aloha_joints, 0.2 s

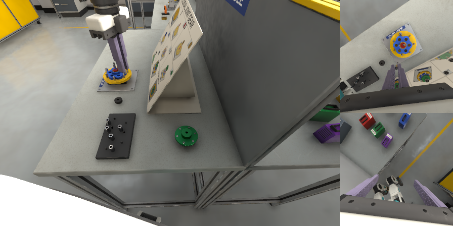R joints 154 69 -115 113 -55 114 -93, 310 -340 230, 0 0 -100, -64 -77 0, 128. L joints 116 41 -112 74 -70 92 -66, 541 302 105, -1 -1 -100, 100 -9 -1, 11. Torso joints 241. Base. Head 15 49. Camera 145 21 386, 63 17 -76, 27 -96 0
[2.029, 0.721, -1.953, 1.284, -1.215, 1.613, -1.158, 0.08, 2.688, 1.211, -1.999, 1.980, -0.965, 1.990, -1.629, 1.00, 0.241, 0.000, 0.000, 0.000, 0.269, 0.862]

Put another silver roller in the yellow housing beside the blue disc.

[1.953, 0.598, -1.941, 0.966, -1.232, 1.634, -1.343, 0.00, 2.687, 1.212, -1.999, 1.979, -0.965, 1.990, -1.629, 1.00, 0.241, 0.000, 0.000, 0.000, 0.269, 0.862]
